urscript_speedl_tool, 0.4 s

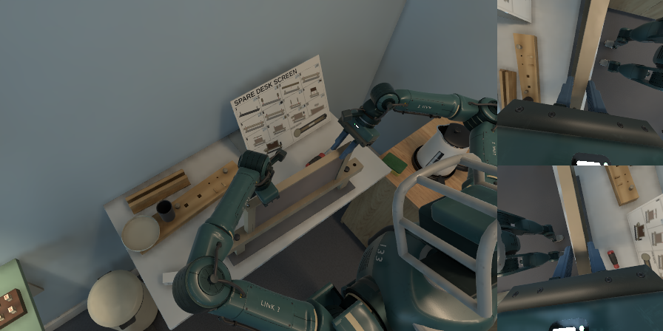R 278 892 583, -42 87 -26, -54 -1 84, 28. L 43 894 432, 14 99 10, 54 1 -84, 26. Base. Camera 1220, 0 86 51, 100 0 0

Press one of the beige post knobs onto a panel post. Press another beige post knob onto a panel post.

speedl(in_tool([0.000, 0.000, 0.000, 0.00, 0.00, 0.00]), a=5) # right
rq_move(158) # right
speedl(in_tool([0.000, 0.000, 0.000, 0.00, 0.00, 0.00]), a=5) # left
rq_move(157) # left
set_base([0.000, 0.000, 0.000])
